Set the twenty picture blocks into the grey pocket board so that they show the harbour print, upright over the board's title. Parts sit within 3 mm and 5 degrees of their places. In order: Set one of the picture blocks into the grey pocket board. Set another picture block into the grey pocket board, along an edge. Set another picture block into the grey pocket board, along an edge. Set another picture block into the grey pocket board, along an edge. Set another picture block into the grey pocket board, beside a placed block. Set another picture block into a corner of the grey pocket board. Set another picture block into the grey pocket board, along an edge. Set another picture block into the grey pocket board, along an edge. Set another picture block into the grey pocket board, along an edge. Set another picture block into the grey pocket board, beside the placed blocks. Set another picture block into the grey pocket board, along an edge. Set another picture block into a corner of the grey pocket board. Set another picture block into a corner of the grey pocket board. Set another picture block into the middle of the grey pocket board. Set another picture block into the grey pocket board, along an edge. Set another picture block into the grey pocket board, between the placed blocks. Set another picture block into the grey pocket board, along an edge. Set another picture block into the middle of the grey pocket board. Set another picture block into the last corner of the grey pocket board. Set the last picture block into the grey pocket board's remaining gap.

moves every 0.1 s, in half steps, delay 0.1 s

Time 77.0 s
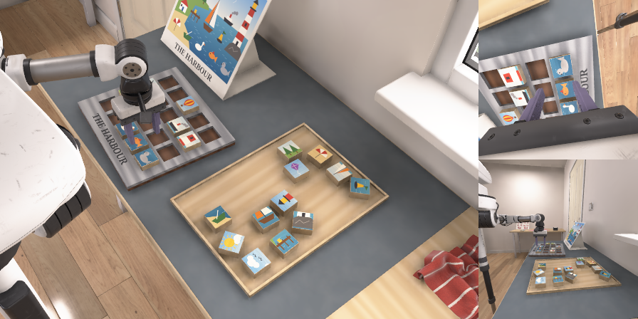C550 R453730454498600501416499445055e366676433

R584498402500496500500
R584500402
R584500404498498498500e605504563
R584502404498496498500e621508560
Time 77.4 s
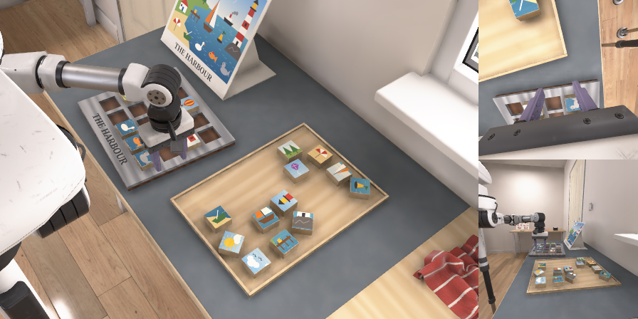C550 R471729434499600501418500443055e382675446

R584506402e632504556
R584508402e649508546
R584506404500498500500e655506534
R582508404500496500500
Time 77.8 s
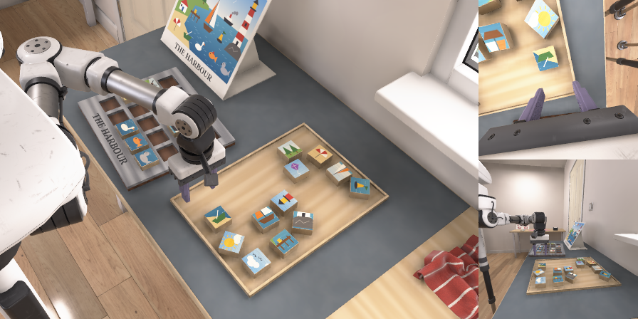C550 R489730413499600501419500442055e410676457

R582512404
R582510404498496498500
R579514409
R570516420500498498500
